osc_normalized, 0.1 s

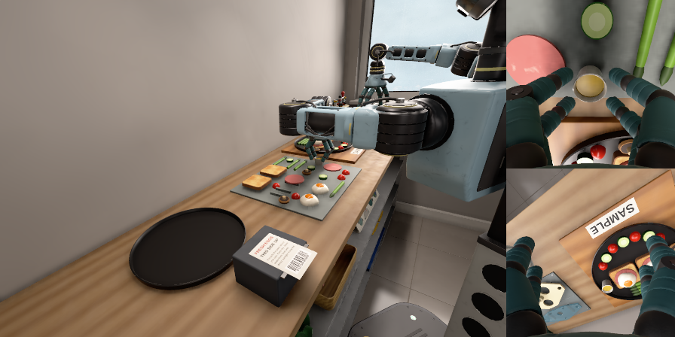R 564 -217 218, 0 0 -100, 0 100 0, 112, tips 19 -66 131, 19 66 131, -19 66 131, -19 -66 131. L 531 94 43, 0 0 -100, 85 52 0, 36, tips 19 26 131, 19 -26 131, -19 -26 131, -19 26 131. Base. Camera -271 673 418, 87 -30 -39, -35 -93 -8

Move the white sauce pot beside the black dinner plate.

[0.000, 0.000, 0.000, 0.000, 0.000, 0.000, -1.00, 0.000, 0.000, 0.000, 0.000, 0.000, 0.000, 0.000, 0.000, 0.000, 0.000, 0.000, 0.000, 0.001, 0.003, -0.012, 0.000, 0.000, 0.000, 0.37, 0.000, 0.000, 0.000, 0.000, 0.000, 0.000, 0.000, 0.000, 0.000, 0.000, 0.000, 0.000, 0.000, 0.000, 0.000]
